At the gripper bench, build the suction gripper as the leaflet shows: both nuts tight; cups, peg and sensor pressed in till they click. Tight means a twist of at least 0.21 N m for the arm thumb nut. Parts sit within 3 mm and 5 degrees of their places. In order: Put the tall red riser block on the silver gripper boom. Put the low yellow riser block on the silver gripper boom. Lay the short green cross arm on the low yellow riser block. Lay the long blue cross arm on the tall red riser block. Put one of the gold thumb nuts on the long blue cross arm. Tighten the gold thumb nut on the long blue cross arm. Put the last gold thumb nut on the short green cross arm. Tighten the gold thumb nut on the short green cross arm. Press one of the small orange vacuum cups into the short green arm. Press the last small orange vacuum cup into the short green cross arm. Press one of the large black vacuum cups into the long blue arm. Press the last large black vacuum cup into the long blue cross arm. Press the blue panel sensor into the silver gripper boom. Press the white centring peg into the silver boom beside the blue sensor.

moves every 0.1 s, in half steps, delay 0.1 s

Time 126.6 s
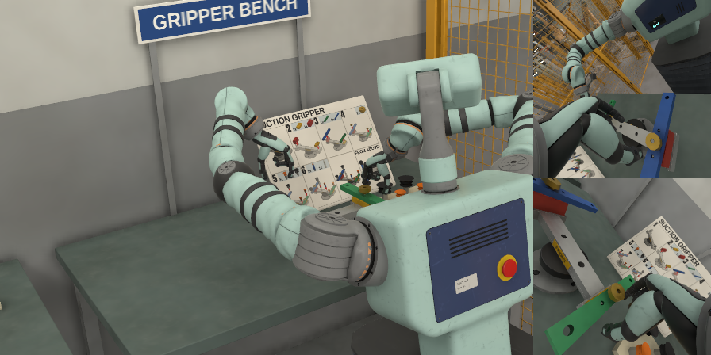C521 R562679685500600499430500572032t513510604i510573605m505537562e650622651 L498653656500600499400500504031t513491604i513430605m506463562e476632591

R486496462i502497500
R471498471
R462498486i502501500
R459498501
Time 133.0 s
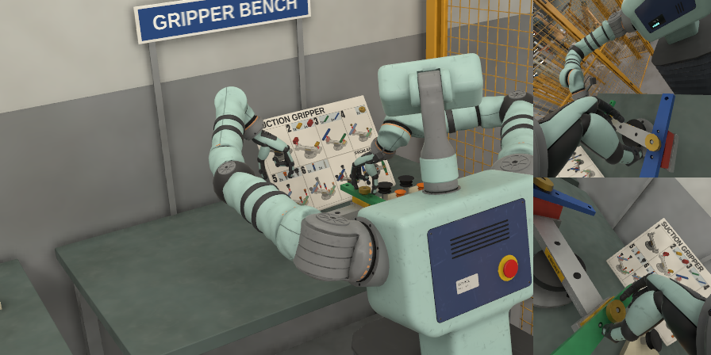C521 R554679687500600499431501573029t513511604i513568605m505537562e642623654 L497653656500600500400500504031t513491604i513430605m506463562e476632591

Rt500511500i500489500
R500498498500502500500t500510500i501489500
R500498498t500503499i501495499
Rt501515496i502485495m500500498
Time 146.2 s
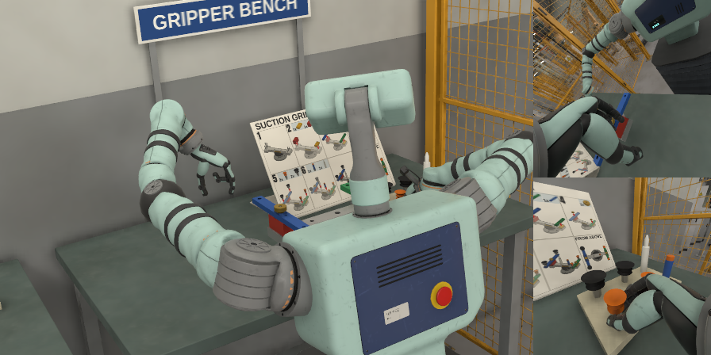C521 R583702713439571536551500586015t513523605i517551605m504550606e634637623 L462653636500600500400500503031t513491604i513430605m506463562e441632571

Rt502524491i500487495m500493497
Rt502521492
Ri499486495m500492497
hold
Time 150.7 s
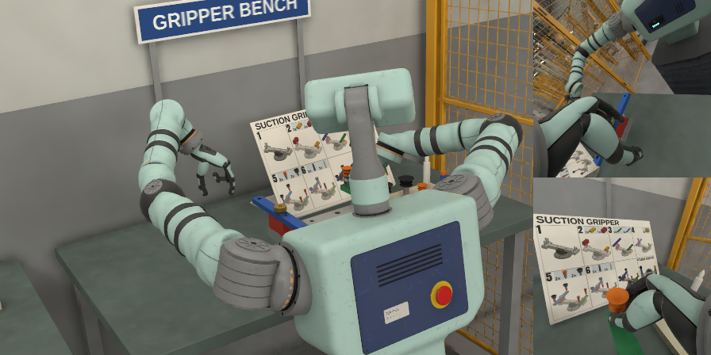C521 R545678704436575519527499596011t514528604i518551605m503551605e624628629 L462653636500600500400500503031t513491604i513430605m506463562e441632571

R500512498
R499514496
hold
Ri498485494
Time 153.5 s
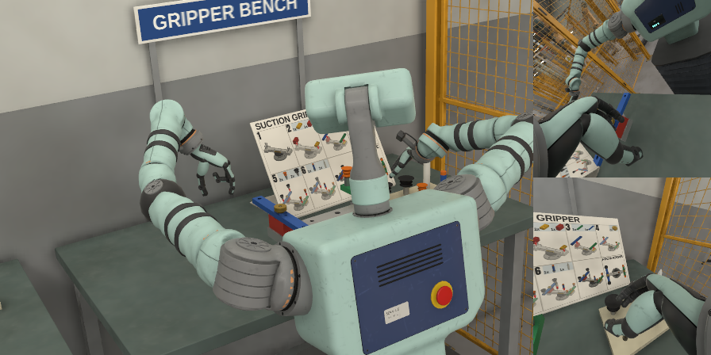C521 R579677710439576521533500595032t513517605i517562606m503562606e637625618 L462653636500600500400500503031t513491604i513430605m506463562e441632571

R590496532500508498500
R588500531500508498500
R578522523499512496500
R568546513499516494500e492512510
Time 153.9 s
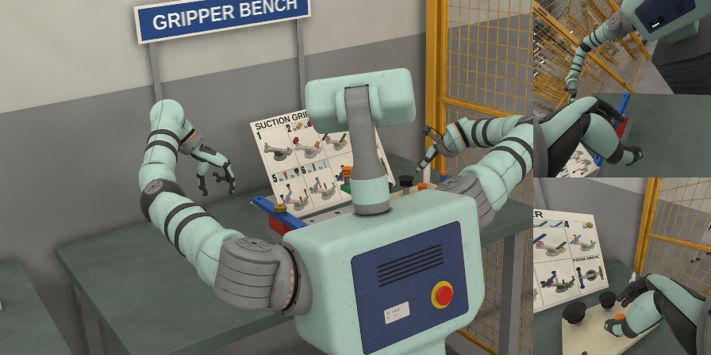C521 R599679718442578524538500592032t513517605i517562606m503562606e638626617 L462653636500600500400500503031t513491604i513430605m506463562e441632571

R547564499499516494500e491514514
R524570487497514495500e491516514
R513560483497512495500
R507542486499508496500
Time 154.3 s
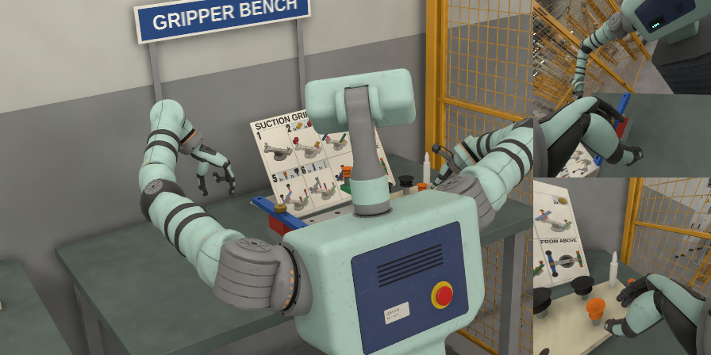C521 R609694718448580529548501587032t513517605i517562606m503562606e637629619 L462653636500600500400500503031t513491604i513430605m506463562e441632571

R502520491500504498500
R499506496
R499498496500502500500
hold
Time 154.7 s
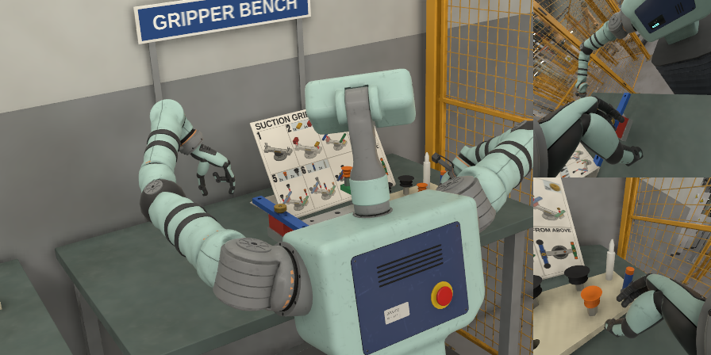C521 R610699718449581530551500586032t513517605i517562606m503562606e636631619 L462653636500600500400500503031t513491604i513430605m506463562e441632571

hold
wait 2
R497496496
R495496497
hold
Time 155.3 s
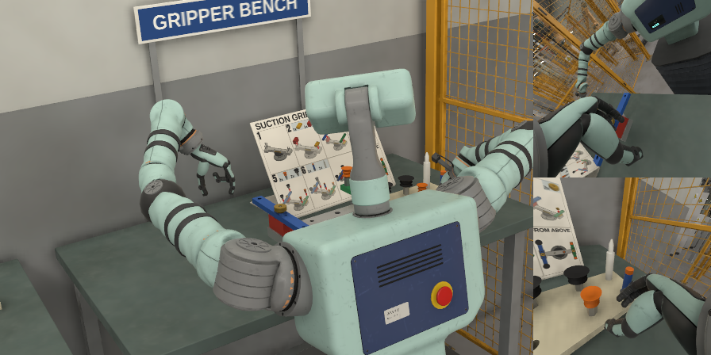C521 R609698718450581530551500586032t513517605i517562606m503562606e636631619 L462653636500600500400500503031t513491604i513430605m506463562e441632571

hold
hold
R486500503
R472504512
R467508517
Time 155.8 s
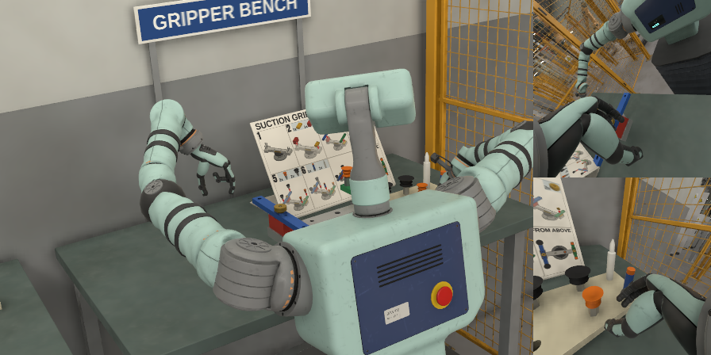C521 R608699718449581530551500586032t513517605i517562606m503562606e636631620 L462653636500600500400500503031t513491604i513430605m506463562e441632571

R465508517
R470506512
R479502506
R490498502502500500500
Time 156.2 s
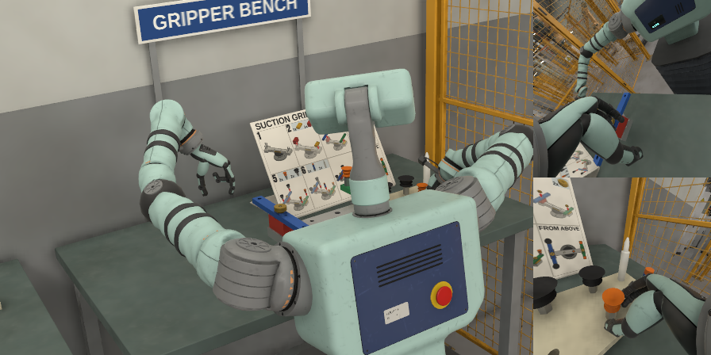C521 R601701722450581530551500586032t513517605i517562606m503562606e631634624 L462653636500600500400500503031t513491604i513430605m506463562e441632571

R496496499
hold
hold
R498498498t500506500i500494500m500494500
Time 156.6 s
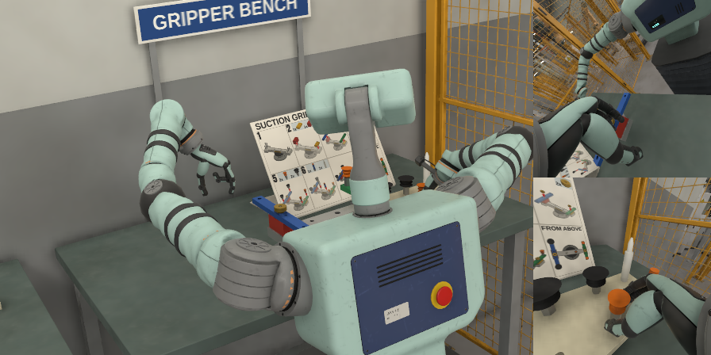C521 R600702723450581530551500586032t513517605i517562606m503562606e630635625 L462653636500600500400500503031t513491604i513430605m506463562e441632571

hold
R497498496i500494500m500494500
Rt500505500i501494500m500494500
Ri501494500m500494500
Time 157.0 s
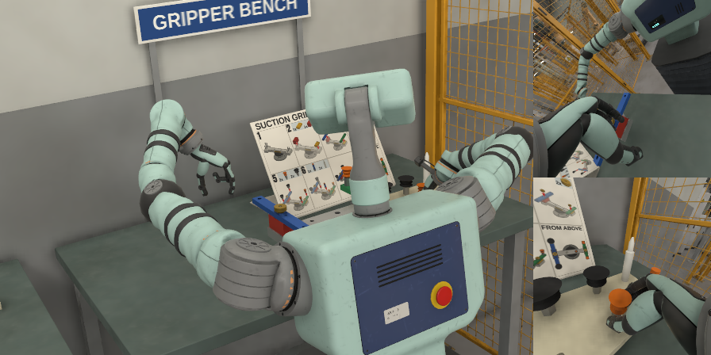C521 R599702724450581530551500586019t513523605i518555606m503554606e630635626 L462653636500600500400500503031t513491604i513430605m506463562e441632571

Rt500504500i500493499m500493499
Rt499500500i500493500
Ri500494500m500499499
Rt500510497i500496498m500497498
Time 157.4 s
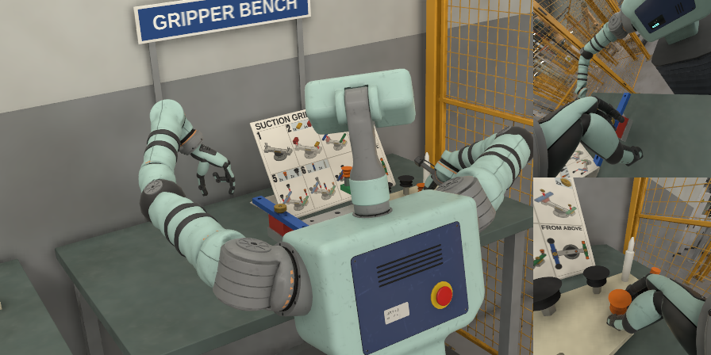C521 R600702724450581530551500586014t513523605i518549606m503550606e630635626 L462653636500600500400500503031t513491604i513430605m506463562e441632571

Rt502519494i499493496m501495498
Rt503525491i499489494m501492497
Rt502519493i499490496m501493497
Rt501515495i499492497m500493497
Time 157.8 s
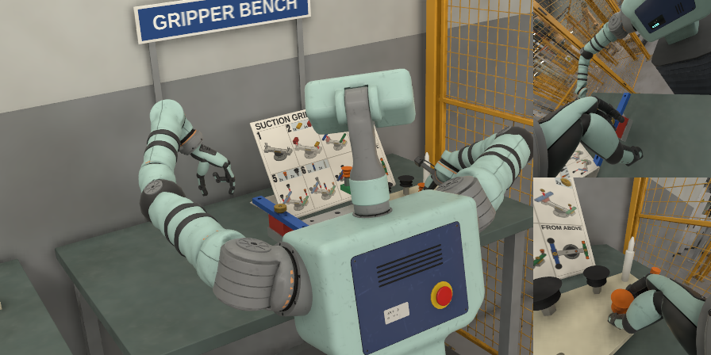C521 R600702723450581530551500586010t513526604i518548605m504551606e630635626 L462653636500600500400500503031t513491604i513430605m506463562e441632571

hold
hold
R499474496
R496452493
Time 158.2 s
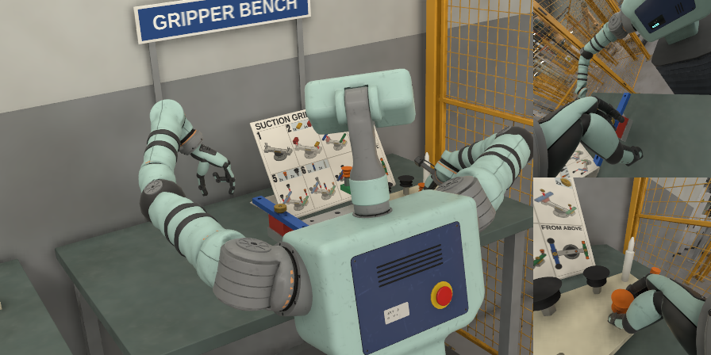C521 R600700724450581530551500586011t513526604i518548605m503551606e631634625 L462653636500600500400500503031t513491604i513430605m506463562e441632571

R483436475500494500500
R470428455500488500500
R459432439500484498500t501517494i499491496
R451440429498480498500t502519493i499489495m501492496
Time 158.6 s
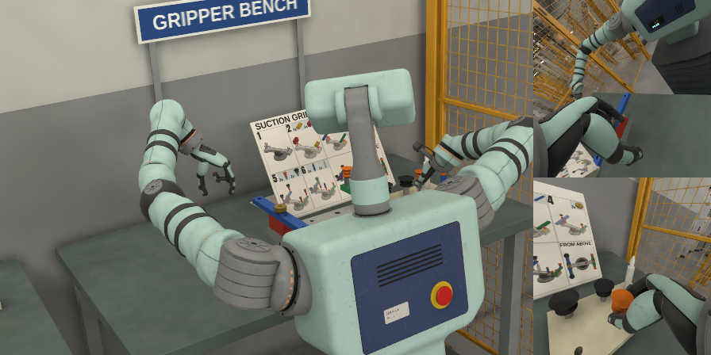C521 R594686715448581527545499589010t513526604i517548605m503551606e636627618 L462653636500600500400500503031t513491604i513430605m506463562e441632571

R447444423498478498500t502521492i499488495m501491496
R445446423497476496500i500488495
R443454422497476496500
R442464418498476498500
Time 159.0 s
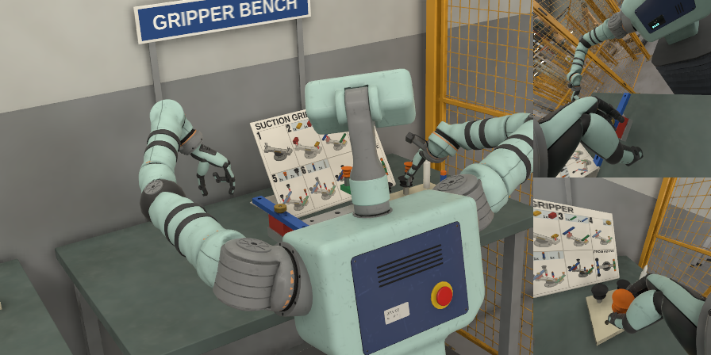C521 R584676701447583518532499595010t513527604i518548605m504550605e641622612 L462653636500600500400500503031t513491604i513430605m506463562e441632571

R439478414498476498500
R439490414498474498500
R440496416498474498500
R445498422498478498500
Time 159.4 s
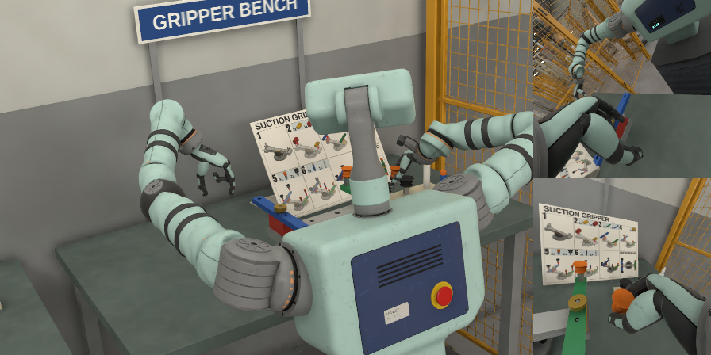C521 R572673682446584508514499599010t513527604i518548605m504550605e645620606 L462653636500600500400500503031t513491604i513430605m506463562e441632571

R456498438498482498500
R468496455498486498500
R483498475
Rt501514495i499493497m500493497
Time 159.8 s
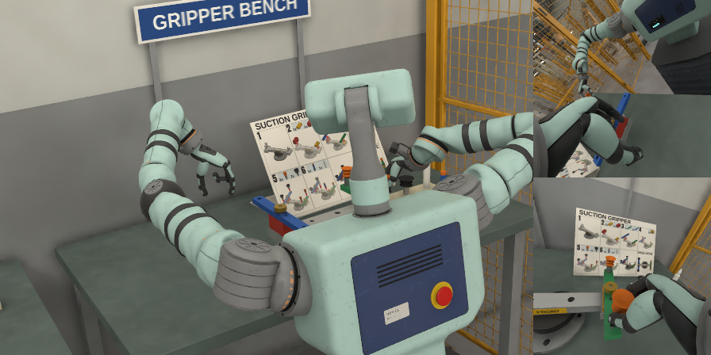C521 R563673670447585501502500600010t513527604i518548605m504550605e646619604 L462653636500600500400500503031t513491604i513430605m506463562e441632571

R499496496500498500500
R499496496
hold
hold
hold
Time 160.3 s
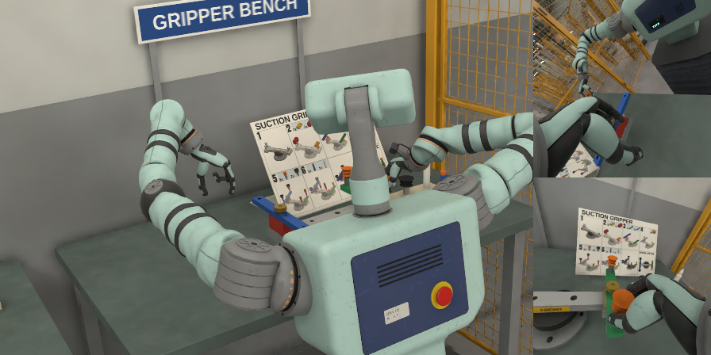C521 R563673670447585500502501600010t514526604i518548605m504550605e646619604 L462653636500600500400500503031t513491604i513430605m506463562e441632571

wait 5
R500498498501500496500
R500500498503500493500
R498502498503500493500
R498502498501500494500
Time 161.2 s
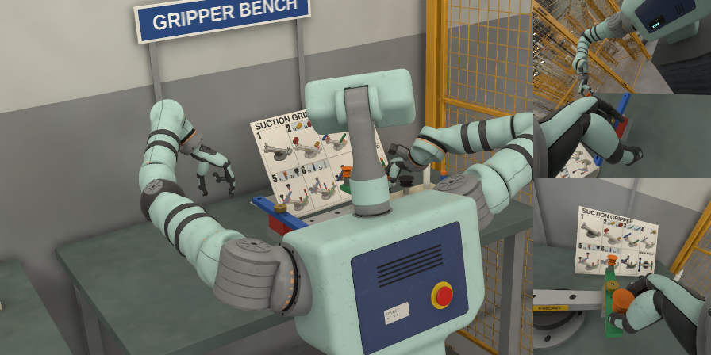C521 R563674670449586501502500600010t514526604i518548605m504550605e646619604 L462653636500600500400500503031t513491604i513430605m506463562e441632571

R500502498
R499502496
R499502496
R499502496
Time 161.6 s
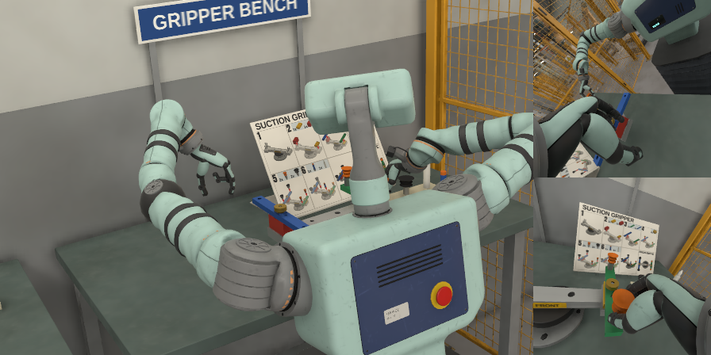C521 R563675670451587501502499600010t514526604i518548605m504550605e645620605 L462653636500600500400500503031t513491604i513430605m506463562e441632571

R500504498
R500504498
R499502496
R499502496
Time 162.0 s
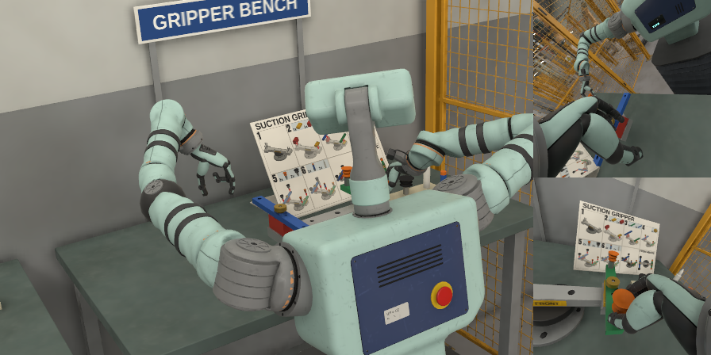C521 R563677670451587501501499600010t514526604i518548605m504550605e645620606 L462653636500600500400500503031t513491604i513430605m506463562e441632571

hold
hold
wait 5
R502500498
R502506498
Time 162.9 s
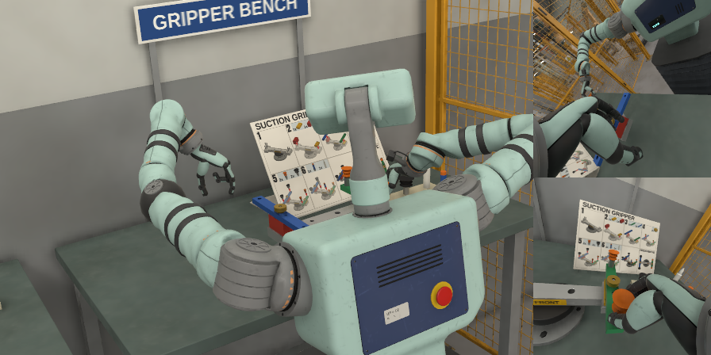C521 R563677670451587501502499600010t514526604i518548605m504550605e645620606 L462653636500600500400500503031t513491604i513430605m506463562e441632571

R500508498
R500508498
R500510498t500517494i499492497m500493497
R500512498t500519494i499490497m500492497
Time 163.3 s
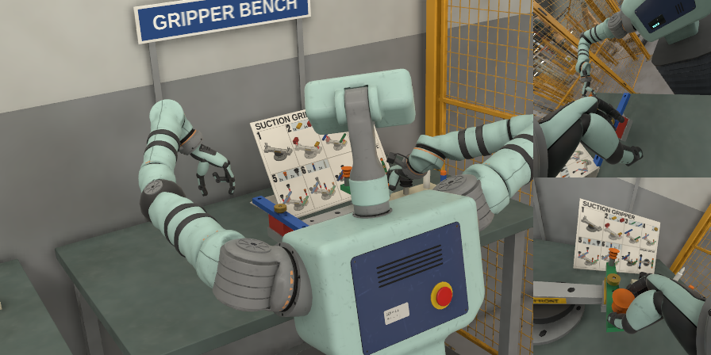C521 R563679670451587502501499600010t514526604i518548604m504550605e645620606 L462653635500600500400500503031t513491604i513430605m506463562e441632571

R500512498t500520493i499489496m500491497
hold
R502504498
R502496498t499520493
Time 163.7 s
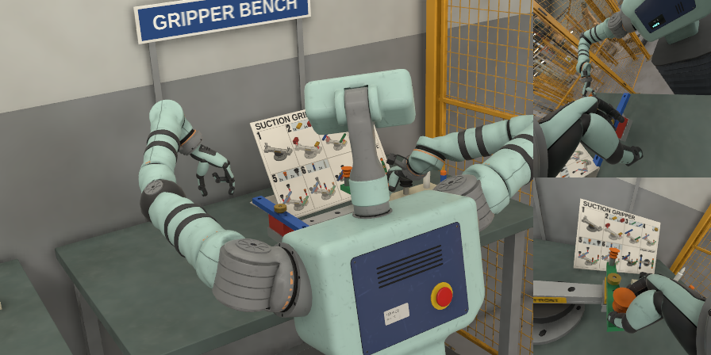C521 R563679670451587502501498600009t515527604i518547605m503550605e644621607 L462653635500600500400500503031t513491604i513430605m506463562e441632571

R502490498
R502488498
R502488498
hold
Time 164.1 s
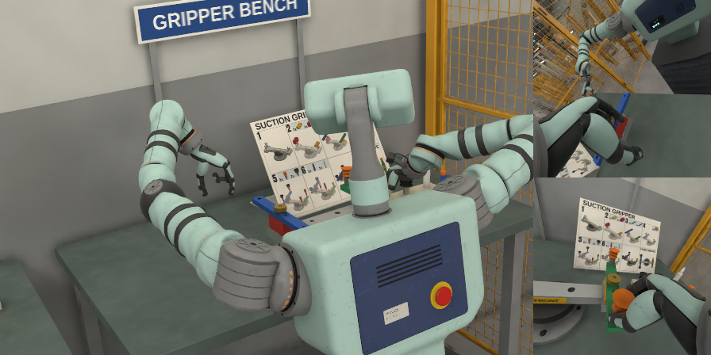C521 R563679670451587501501500600009t514527604i518547605m503550606e645620606 L462653636500600500400500503031t513491604i513430605m506463562e441632571

hold
R502492498t500516494i499492497m500493497
R500496498t500505498i500497499m500498499
Rt500499500i500501500m500501500
Rt500499500
